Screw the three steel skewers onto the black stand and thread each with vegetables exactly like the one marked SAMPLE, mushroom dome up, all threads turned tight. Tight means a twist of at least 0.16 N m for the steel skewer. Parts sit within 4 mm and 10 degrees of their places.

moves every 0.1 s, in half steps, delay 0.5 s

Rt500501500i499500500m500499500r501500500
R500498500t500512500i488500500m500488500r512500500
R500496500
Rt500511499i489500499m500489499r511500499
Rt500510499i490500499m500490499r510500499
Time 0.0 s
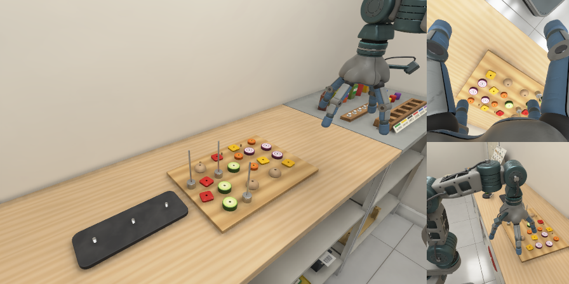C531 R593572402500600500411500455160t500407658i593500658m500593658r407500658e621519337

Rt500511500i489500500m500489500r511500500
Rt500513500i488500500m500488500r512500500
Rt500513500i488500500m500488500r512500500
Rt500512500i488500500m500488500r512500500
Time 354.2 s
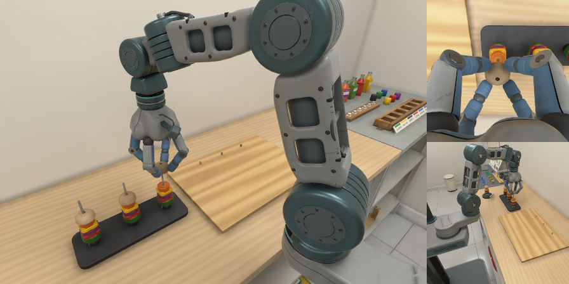C531 R465592372500600500401500515032t500474656i526500656m500525655r474500656e524511334

Rt500497500i503500500m500503500r497500500
Rt500496500i504500500m500503500r496500500
Rt500497500
Ri503500500m500502500
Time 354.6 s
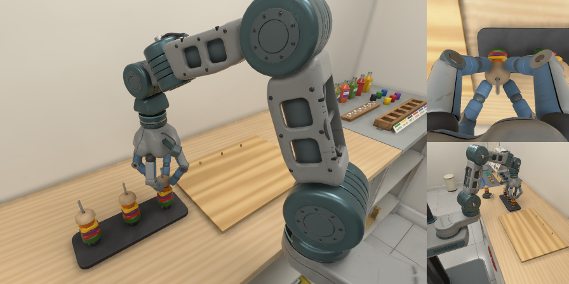C531 R465603372500600500401500515032t500474656i526500656m500525655r474500656e522512336

Rt500498501i503500501m500504501r498500501
Rt500497501i503500501m500504502r497500501
Rt500497501m500504502
hold
Ri501500500m500502500
Rm500502500
R502498501
R502488501
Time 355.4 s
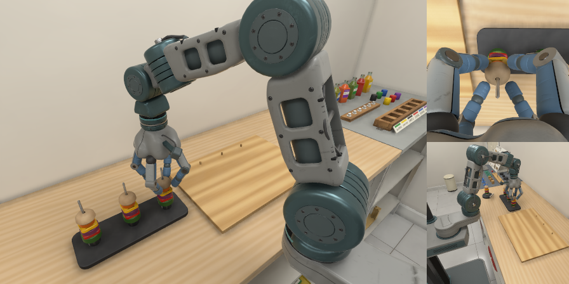C531 R465604372500600500401500515046t500467657i533500657m500532656r468500657e522512336

R500472500r499500500
R500448500
R502430501
R516434508
R534448517t500495500i505500500m500505500r495500500
R561468531
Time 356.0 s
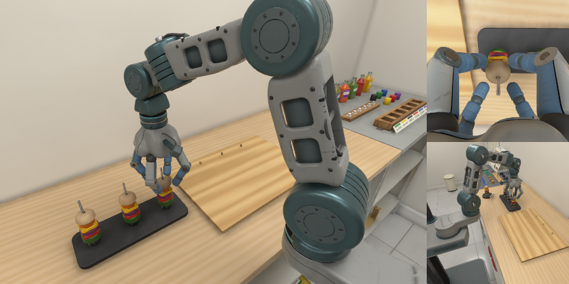C531 R465602372500600500401500515050t500466657i534500657m500535657r466500657e522512335

R581484541
R592494545
R594496545i501500500
R588496543
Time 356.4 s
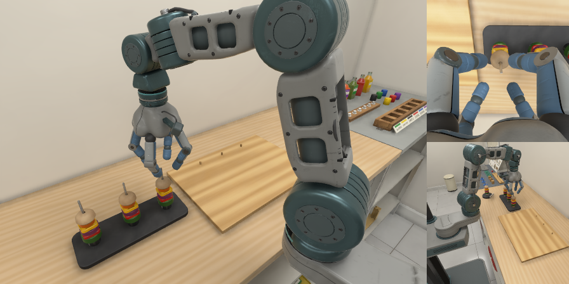C531 R468589373500600500401500515050t500466657i534500657m500535657r466500657e526510334

R579498540501500498500
R559500530
R536500518
R516498508
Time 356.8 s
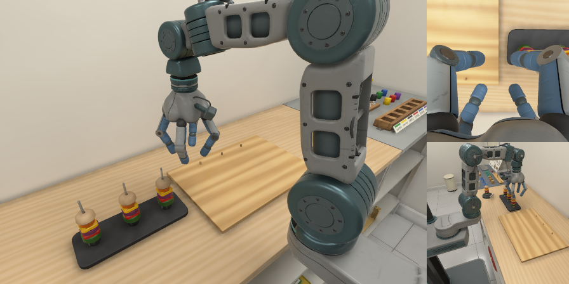C531 R485585382499600500401499515059t500461657i539500657m500539657r461500657e537508334

hold
hold
hold
hold
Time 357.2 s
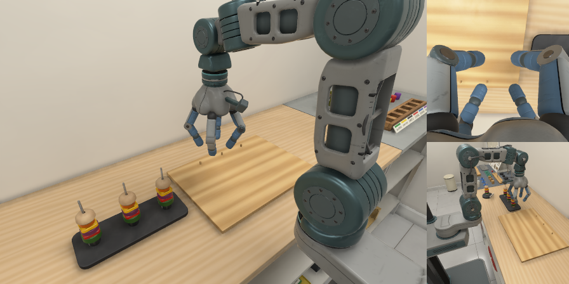C531 R500585389500600500401500515059t500461657i539500657m500540657r461500657e546507335

hold
hold
hold
hold
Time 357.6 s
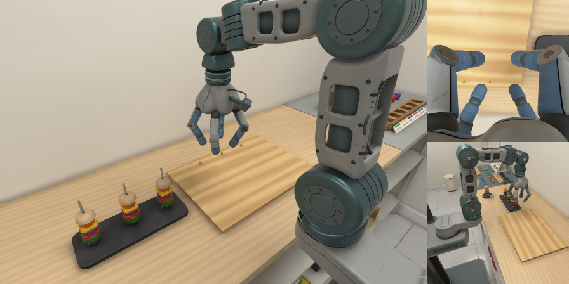C531 R501585390500600500401500515059t500461657i539500657m500540657r461500657e547507335

hold
hold
hold
hold
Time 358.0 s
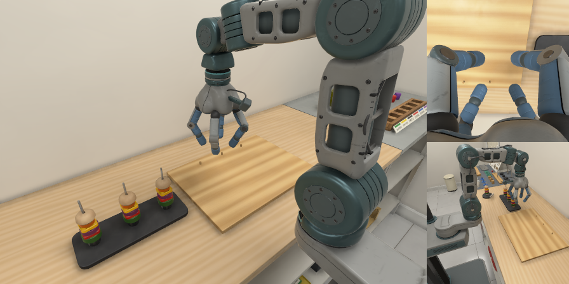C531 R501585390500600500401500515059t500461657i539500657m500540657r461500657e546507335

hold
hold
hold
hold
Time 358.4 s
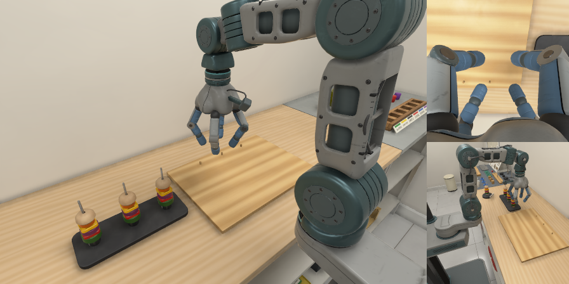C531 R501585390500600500401500515059t500461657i539500657m500540657r461500657e546507335

done
